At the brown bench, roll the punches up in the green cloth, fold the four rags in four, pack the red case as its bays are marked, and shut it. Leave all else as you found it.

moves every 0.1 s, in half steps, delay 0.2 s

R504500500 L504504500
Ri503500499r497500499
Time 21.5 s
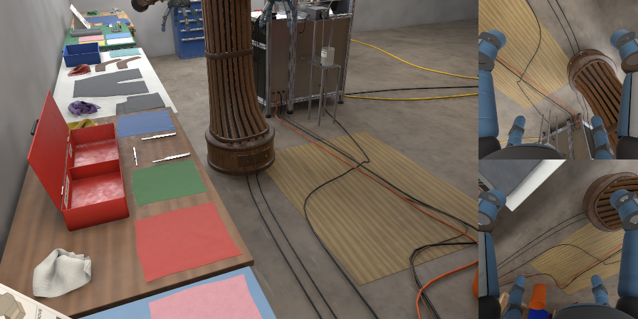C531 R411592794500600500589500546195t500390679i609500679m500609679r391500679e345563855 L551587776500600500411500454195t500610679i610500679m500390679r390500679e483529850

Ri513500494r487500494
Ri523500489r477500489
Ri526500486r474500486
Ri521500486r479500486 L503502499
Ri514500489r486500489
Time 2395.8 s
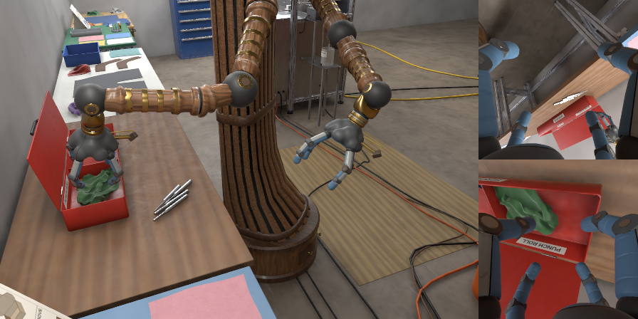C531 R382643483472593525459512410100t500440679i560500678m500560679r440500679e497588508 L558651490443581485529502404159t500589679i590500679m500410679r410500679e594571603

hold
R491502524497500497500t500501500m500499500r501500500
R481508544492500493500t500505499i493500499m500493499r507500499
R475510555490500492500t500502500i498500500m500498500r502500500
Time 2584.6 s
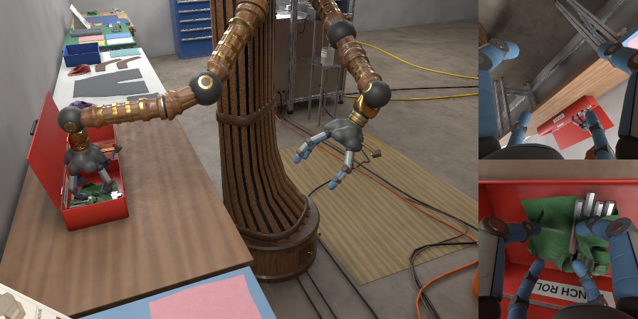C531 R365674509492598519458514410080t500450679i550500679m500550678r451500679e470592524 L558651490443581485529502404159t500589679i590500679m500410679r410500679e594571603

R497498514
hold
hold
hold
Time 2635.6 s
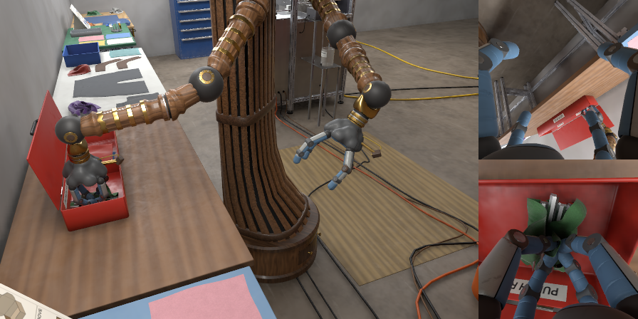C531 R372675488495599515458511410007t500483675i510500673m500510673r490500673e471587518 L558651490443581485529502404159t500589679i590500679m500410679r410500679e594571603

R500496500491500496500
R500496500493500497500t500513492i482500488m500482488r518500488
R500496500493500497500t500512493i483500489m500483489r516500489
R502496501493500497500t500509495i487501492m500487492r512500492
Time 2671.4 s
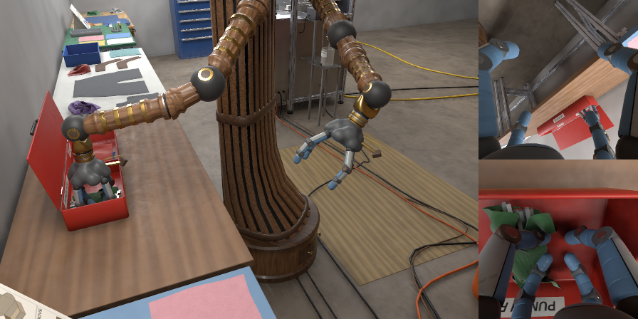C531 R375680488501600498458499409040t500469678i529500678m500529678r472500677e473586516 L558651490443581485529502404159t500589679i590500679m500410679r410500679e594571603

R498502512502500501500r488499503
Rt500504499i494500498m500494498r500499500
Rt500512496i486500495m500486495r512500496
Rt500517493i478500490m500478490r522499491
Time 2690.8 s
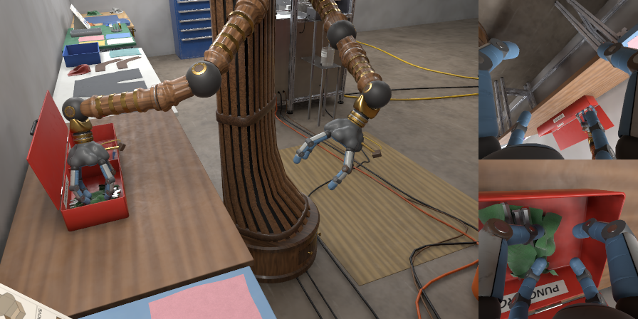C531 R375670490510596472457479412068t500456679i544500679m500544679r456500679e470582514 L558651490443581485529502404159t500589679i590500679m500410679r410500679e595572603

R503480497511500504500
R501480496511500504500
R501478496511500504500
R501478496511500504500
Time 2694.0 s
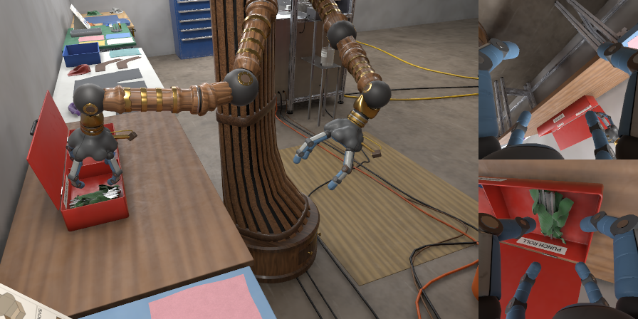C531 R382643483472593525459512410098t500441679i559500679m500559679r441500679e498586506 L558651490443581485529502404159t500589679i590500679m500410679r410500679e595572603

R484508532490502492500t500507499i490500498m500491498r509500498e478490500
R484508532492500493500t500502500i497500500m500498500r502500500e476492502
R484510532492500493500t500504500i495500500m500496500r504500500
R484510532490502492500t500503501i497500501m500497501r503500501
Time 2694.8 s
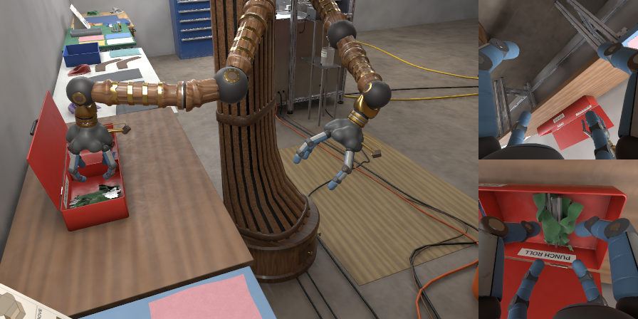C531 R376648495484598514459506409078t500451679i547500679m500549679r452500679e489584507 L558651490443581485529502404159t500589679i590500679m500410679r410500679e594571603

R486510533492502493500t500506500i495500500m500494500r507500500
R484508532490500492500t500505500i495500500r504500500
R484508532490500492500t500505500i495500500m500496500r504500500
R489510530t500505500i495500500m500496500r504500500
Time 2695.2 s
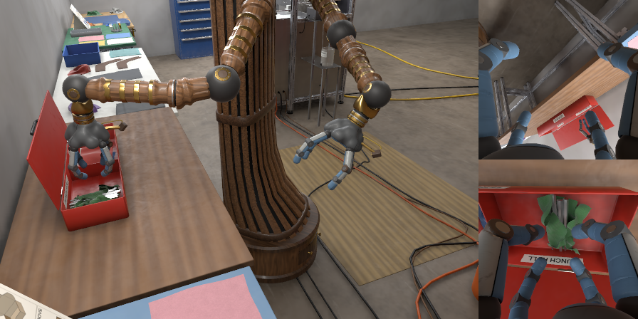C531 R373651501490599507458502409065t500458679i541500679m500543679r458500679e484584509 L558651490443581485529502404159t500589679i590500679m500410679r410500679e594571603

R495512526497500497500t500505500i495500500m500496500r504500500
R495514524t500505500i495500500m500496500r504500500
R495514524499500497500t500505500i495500500m500496500r504500500
R495514524499500497500t500504500i496500500m500496500r504500500
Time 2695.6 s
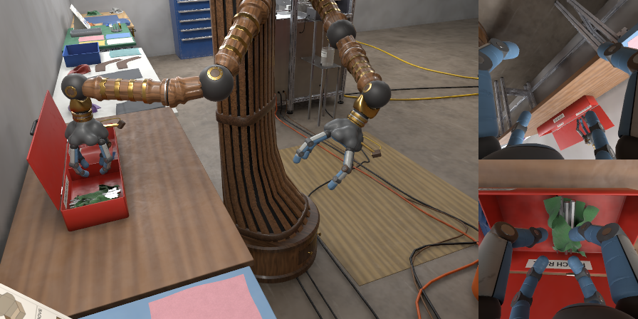C531 R371653507494600503459500409053t500465679i536500679m500538679r463500679e479584511 L558651490443581485529502404159t500589679i590500679m500410679r410500679e594571603

R495512526t500504500i495500500m500496500r505500500
R495512526499502497500m500496500r505500500
R495512526t500504500i496500500m500495500r505500500
R495514524499500497500i497500500m500495500r505500500e487498506
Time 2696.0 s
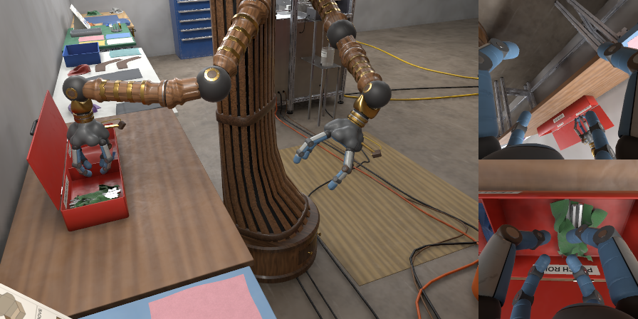C531 R370657512495600502459500409043t500470679i530500679m500533679r467500679e477586513 L558651490443581485529502404159t500589679i590500679m500410679r410500679e594571603

R495514524t500504500i496500500m500495500r505500500
R495512524499500497500m500495500r504500500
R495512526499500497500t500505498i492500497m500493497r507500497
R495512526499500497500t500511494i483500491m500484492r516500492
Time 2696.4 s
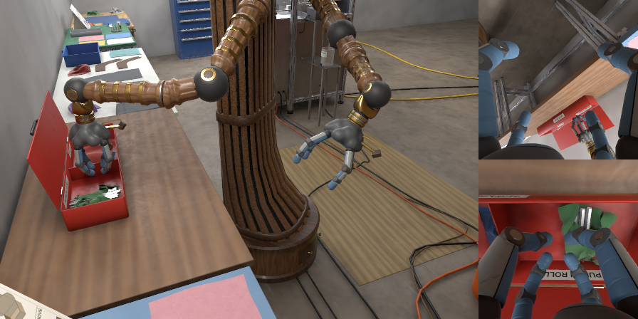C531 R369660516497600501458500409033t500475679i526500679m500528679r473500679e475586515 L558651490443581485529502404159t500589679i590500679m500410679r410500679e594571603

R495514524499500497500t500503501i497500501m500497501r504500501
R495514524i502500503r499500503
R495512524499500497500t500495502i506500503m500506503r494500503
R496516516t500503498i495500498m500495498r505500498
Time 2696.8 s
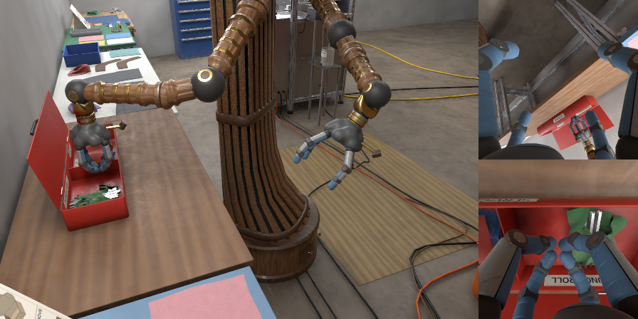C531 R368663521499600500458500409013t500483676i514500675m500516675r485500675e472587517 L558651490443581485529502404159t500589679i590500679m500410679r410500679e594571603

R498518506502500501500t500500501i501500500m500499500r500500501
R499512502t500500501i502500501m500500501
hold
hold
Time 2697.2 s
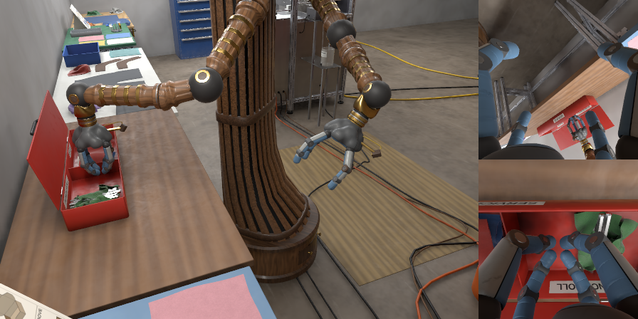C531 R367667524500600501458501409017t500482678i517500677m500518677r483500677e471588519 L558651490443581485529502404159t500589679i590500679m500410679r410500679e594571603

Rr499500500
R500500504
R501508503
R499518502
R499522502502500501500
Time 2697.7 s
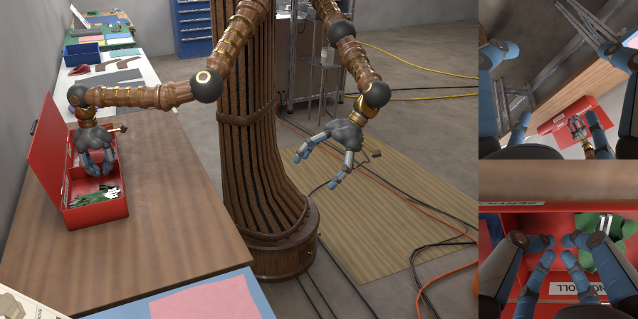C531 R367667524500600501458501409020t500480679i520500678m500520678r480500679e471589520 L558651490443581485529502404159t500589679i590500679m500410679r410500679e594571603

R499520502
R499520502502500501500
R499520502502500501500
R499516502
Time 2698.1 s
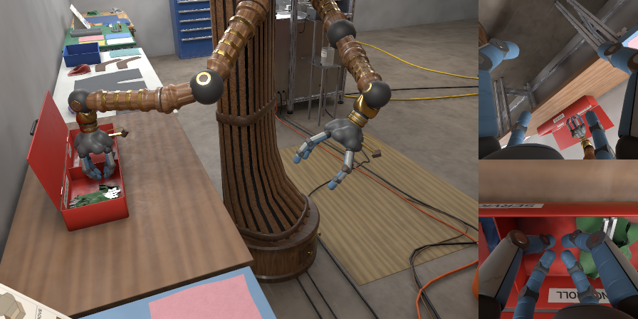C531 R368672524500600502458502409020t500480679i520500678m500520678r480500679e471590521 L558651490443581485529502404159t500589679i590500679m500410679r410500679e594571603

R499512502e498498499
R501510503
R502510501
R499510502
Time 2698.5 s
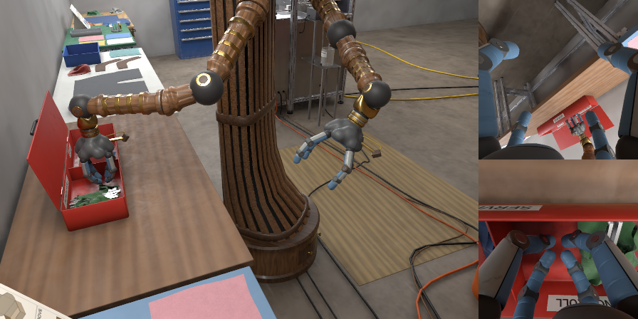C531 R367676524499600503458503409020t500480679i520500678m500520678r480500679e471591522 L558651490443581485529502404159t500589679i590500679m500410679r410500679e594571603

R499510502
R499510502
R500510500
R503506499
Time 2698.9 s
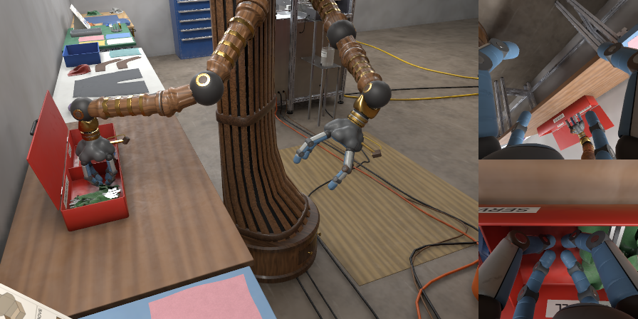C531 R368678524499600503458503409020t500480679i520500678m500520678r480500679e471592522 L558651490443581485529502404159t500589679i590500679m500410679r410500679e594571603

R504500495
R503498493
R503498493
R503498493
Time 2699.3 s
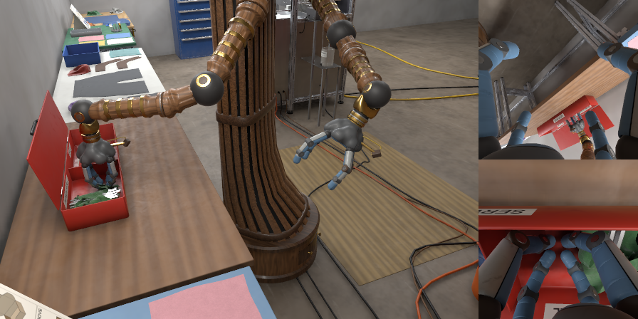C531 R368680523499600503458503409020t500480679i520500678m500520678r480500679e471592522 L558651490443581485529502404159t500589679i590500679m500410679r410500679e594571603

R503498493
R503498493
R504498495
R504498495
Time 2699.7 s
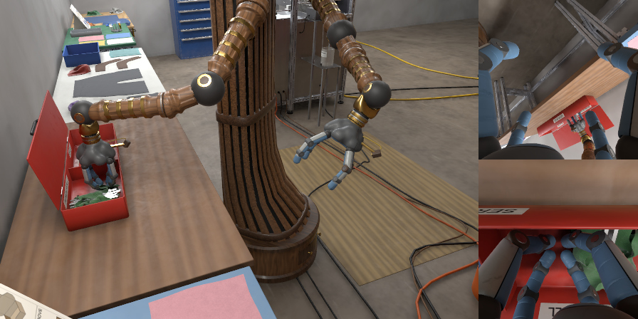C531 R369680521499600503458503409020t500480679i520500678m500520678r480500679e472592522 L558651490443581485529502404159t500589679i590500679m500410679r410500679e594571603

R501500496
R501498496
R501498496
R502498494
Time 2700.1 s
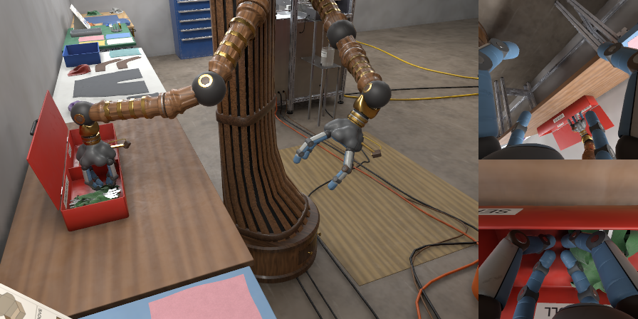C531 R369680519499600503458503409020t500480679i520500678m500520678r480500679e473592521 L558651490443581485529502404159t500589679i590500679m500410679r410500679e594571603

R504498495i500500501
R504498495
R503500497i501501501m501501501
R501500498i502501501
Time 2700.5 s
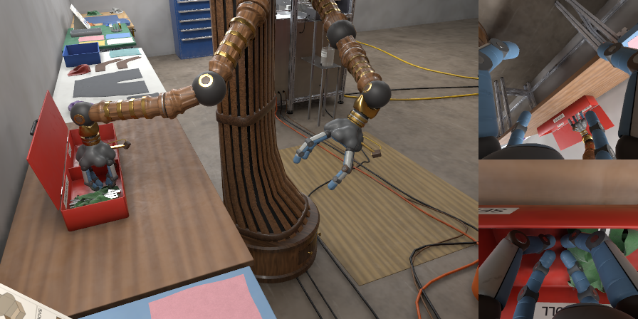C531 R370679517499600503458503409020t500480679i519499678m499520678r480500679e473592521 L558651490443581485529502404159t500589679i590500679m500410679r410500679e594571603

hold
Ri503501501
hold
Ri504501502m502502501
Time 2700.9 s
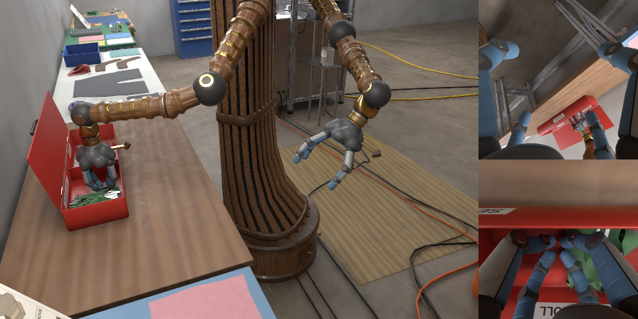C531 R370679517499600503458503409019t500480679i518499678m499519679r480500679e473592521 L558651490443581485529502404159t500589679i590500679m500410679r410500679e594571603

R500496500i504502502
R500492500m502503501
R503492499i504502502
R503492499
R501490498
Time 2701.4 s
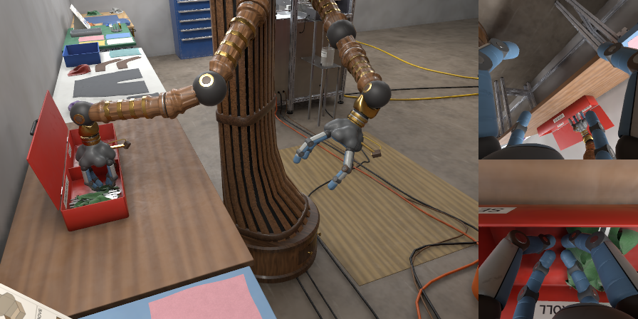C531 R370679516499600503458503409020t500480679i520500679m500520679r480500679e473591520 L558651490443581485529502404159t500589679i590500679m500410679r410500679e594571603

R501490498
R501490498i501500500m500502501
R501490496i499499499m499500500
R501490496i498499499
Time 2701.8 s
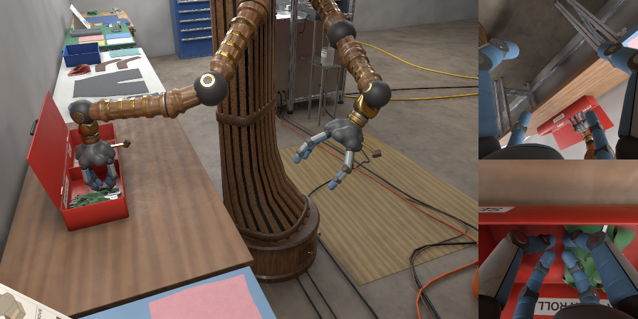C531 R371677515499600503458503409021t500480679i522501680m501521679r480500679e474591520 L558651490443581485529502404159t500589679i590500679m500410679r410500679e594571603

R501494496i498499499m499499500
R502496494
R504496495
R504496495e500492494
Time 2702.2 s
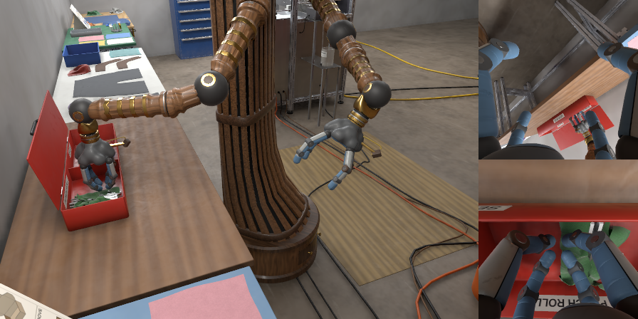C531 R371675514499600503458503409021t500480679i521500679m500521679r480500679e475591519 L558651490443581485529502404159t500589679i590500679m500410679r410500679e594571603

R501496496
R502496494
R502498494
R503500493498500499500
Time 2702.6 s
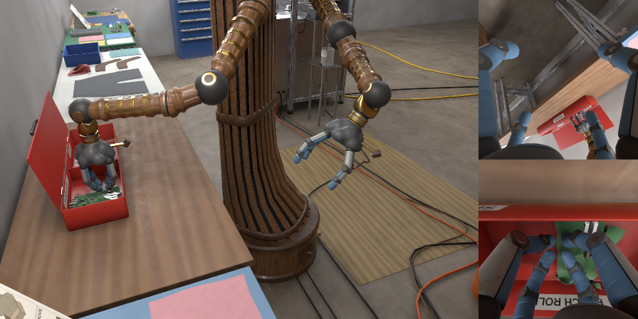C531 R372675512499600503458503409021t500480679i520500679m500520679r480500679e475590518 L558651490443581485529502404159t500589679i590500679m500410679r410500679e594571603

R502500494
R504500495498500499500
R503500493496500499500
R503500493
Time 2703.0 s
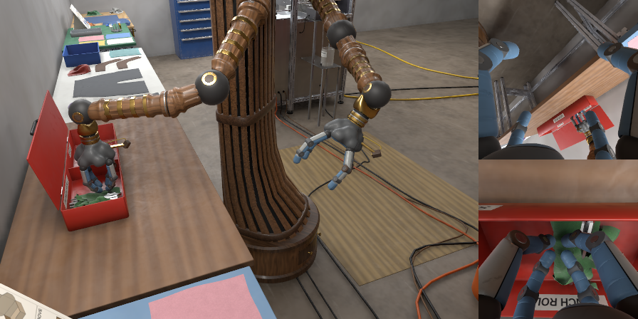C531 R372675511499600503458502409021t500480679i520500679m500520679r480500679e476589517 L558651490443581485529502404159t500589679i590500679m500410679r410500679e594571603

R502500494
R504500495498500499500
R504500495
R502500494
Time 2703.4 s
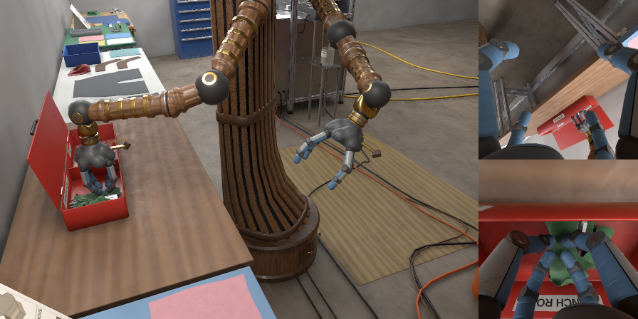C531 R373675508500600501458501409020t500480679i520500679m500520679r480500679e476589517 L558651490443581485529502404159t500589679i590500679m500410679r410500679e594571603

R503500493
R503498493
R503498493
R503498493
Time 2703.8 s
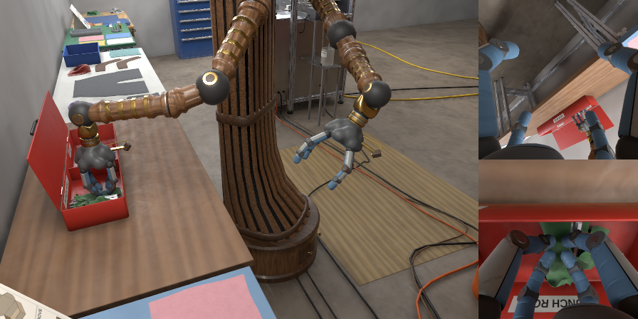C531 R374676506500600500458501409020t500480679i520500679m500520679r480500679e476589517 L558651490443581485529502404159t500589679i590500679m500410679r410500679e594571603

R505500493
R505500493
R503500493
R503498493
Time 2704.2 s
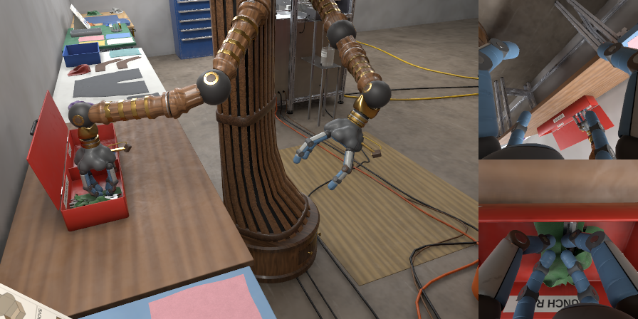C531 R375676504500600500458501409020t500480679i520500679m500520679r480500679e477589516 L558651490443581485529502404159t500589679i590500679m500410679r410500679e594571603

R503498493
hold
hold
hold
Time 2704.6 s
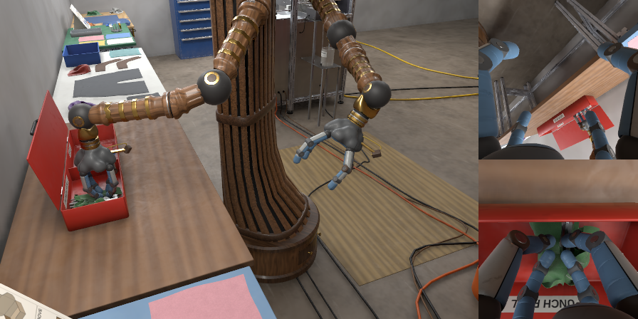C531 R376676502500600500458501409020t500480679i520500679m500520679r479499679e477589516 L558651490443581485529502404159t500589679i590500679m500410679r410500679e594571603

Rr501501499
R502496501
R503490499
R501486496
R501484496
R501484496
